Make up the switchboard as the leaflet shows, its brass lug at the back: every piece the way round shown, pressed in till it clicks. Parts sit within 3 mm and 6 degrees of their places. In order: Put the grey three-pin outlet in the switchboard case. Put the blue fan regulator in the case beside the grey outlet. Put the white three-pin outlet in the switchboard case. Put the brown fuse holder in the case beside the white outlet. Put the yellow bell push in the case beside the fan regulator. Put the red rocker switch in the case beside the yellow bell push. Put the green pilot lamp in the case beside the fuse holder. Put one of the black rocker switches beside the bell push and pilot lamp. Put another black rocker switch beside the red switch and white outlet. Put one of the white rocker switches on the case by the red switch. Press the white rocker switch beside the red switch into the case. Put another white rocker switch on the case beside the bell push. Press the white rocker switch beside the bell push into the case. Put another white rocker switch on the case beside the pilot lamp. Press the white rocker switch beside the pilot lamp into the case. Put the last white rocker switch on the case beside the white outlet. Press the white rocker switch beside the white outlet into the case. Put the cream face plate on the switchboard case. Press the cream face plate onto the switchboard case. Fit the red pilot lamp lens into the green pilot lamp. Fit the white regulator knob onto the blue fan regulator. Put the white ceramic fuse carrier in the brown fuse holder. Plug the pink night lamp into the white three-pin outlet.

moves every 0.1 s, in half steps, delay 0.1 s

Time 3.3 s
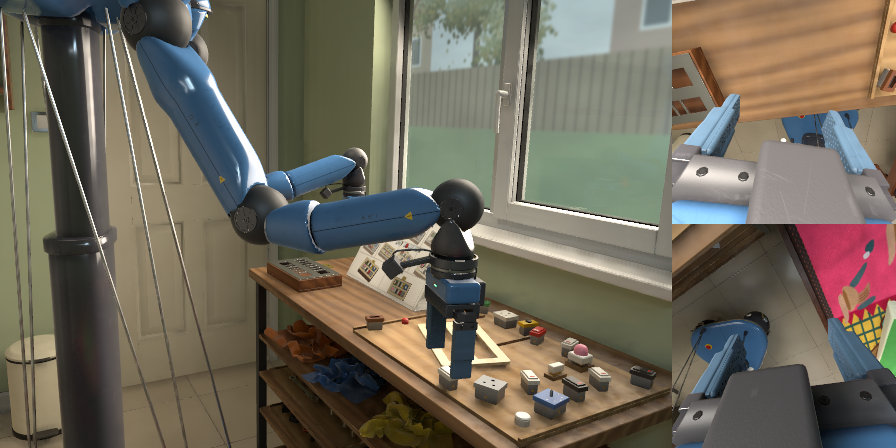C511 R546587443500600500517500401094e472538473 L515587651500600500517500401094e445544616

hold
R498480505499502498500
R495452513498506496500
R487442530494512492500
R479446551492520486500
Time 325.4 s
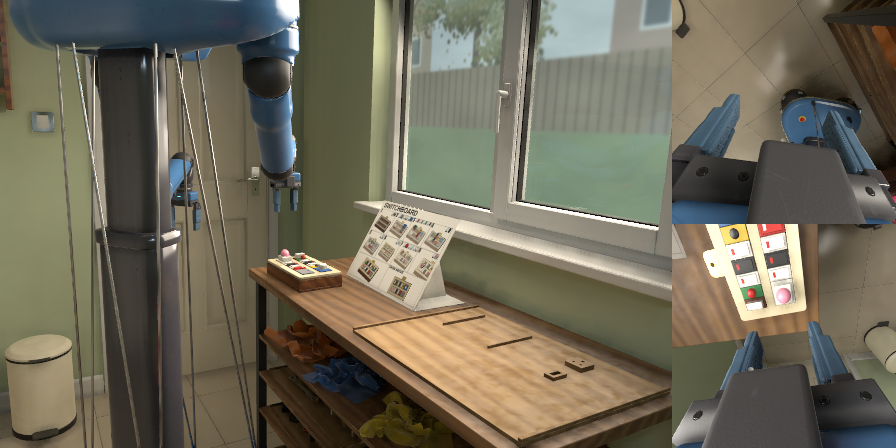C511 R458578726500600500414500448053e460531647 L368596731500600500594500466094e363556653

hold
hold
hold
hold
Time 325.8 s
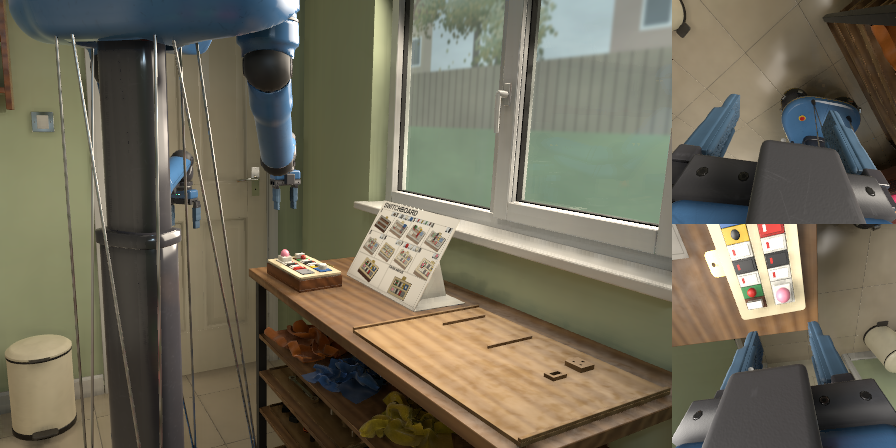C511 R458577726500600499414500448053e460528647 L368596731500600500594500466094e363552653

hold
hold
hold
L500498500
hold
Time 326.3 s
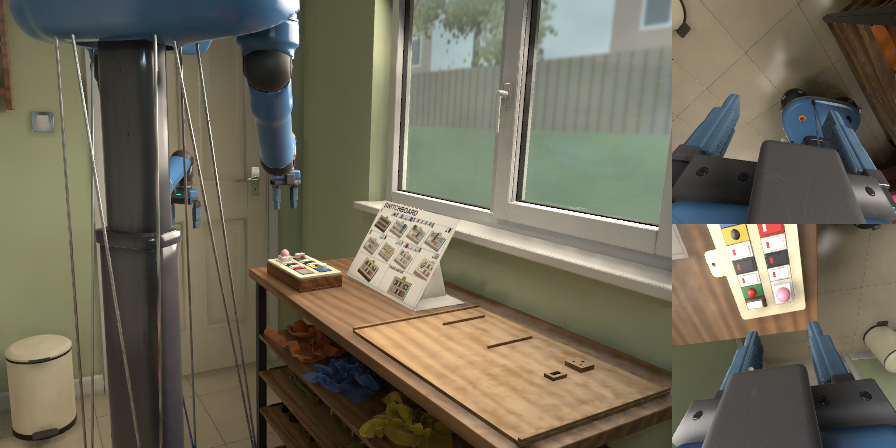C511 R458577726500600499414500448053e460528647 L368595731500600500594500466094e363552653

hold
hold
hold
hold
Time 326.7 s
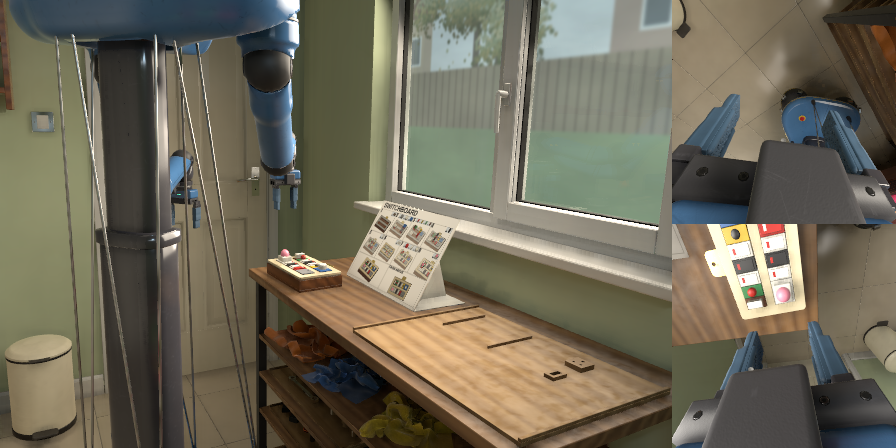C511 R458577726500600499414500448053e460528647 L368595731500600500594500466094e363552653

hold
hold
hold
hold
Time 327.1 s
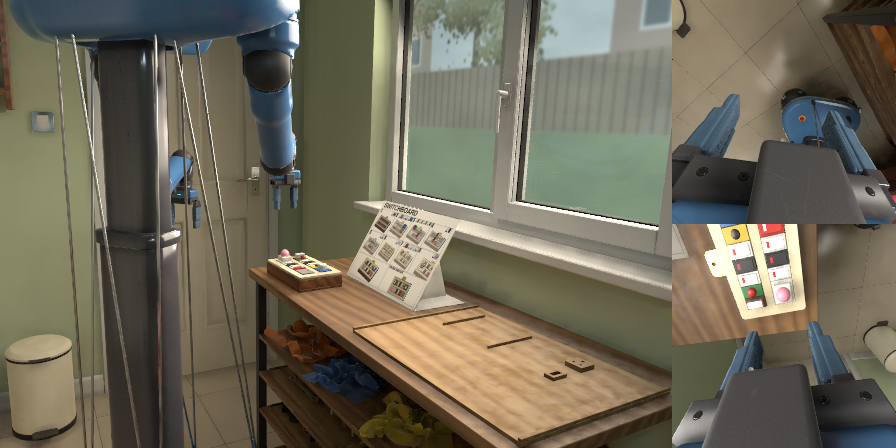C511 R458577726500600499414500448053e460528647 L368595731500600500594500466094e363552653

done
